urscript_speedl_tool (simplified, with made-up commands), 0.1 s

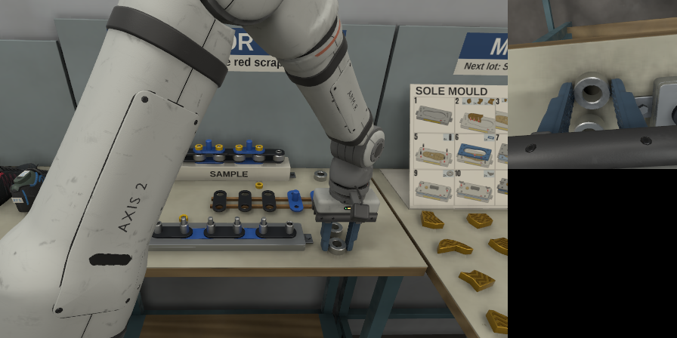R 176 442 473, 0 100 0, -100 0 -2, 38. Camera 457, 1 50 87, 100 -2 0

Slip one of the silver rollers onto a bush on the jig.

speedl(in_tool([-0.002, -0.001, 0.004, 0.00, 0.00, 0.00]), a=5)
rq_move(180)
